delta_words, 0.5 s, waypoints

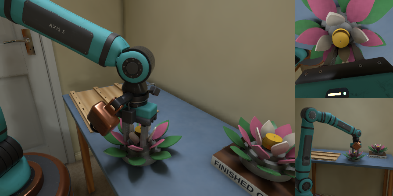R -30 333 418, -3 100 -5, 90 0 -44, 46. Camera 406, 1 42 91, 100 -2 0

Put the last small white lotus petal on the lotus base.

R up 30 away 3 tipaway 0
